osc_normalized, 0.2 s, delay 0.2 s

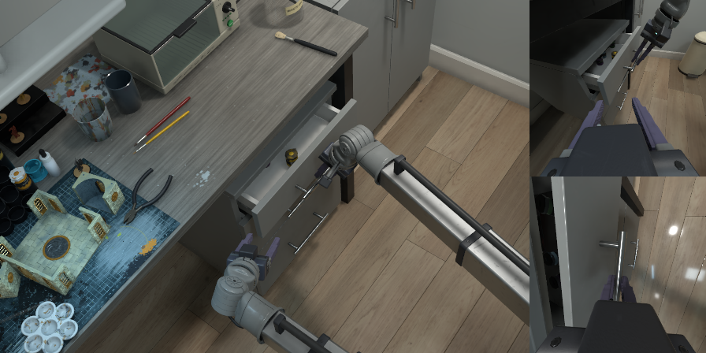R 815 305 18, 31 31 -90, -63 -63 -44, 12. L 611 470 99, 78 -29 -56, -34 -94 0, 52. Camera -120 398 1356, 58 3 -81, -11 -99 -12

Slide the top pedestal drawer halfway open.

[-0.162, -0.159, 0.000, 0.000, 0.000, 0.000, 1.00, -0.002, 0.003, 0.001, 0.000, 0.000, 0.000, -0.30]
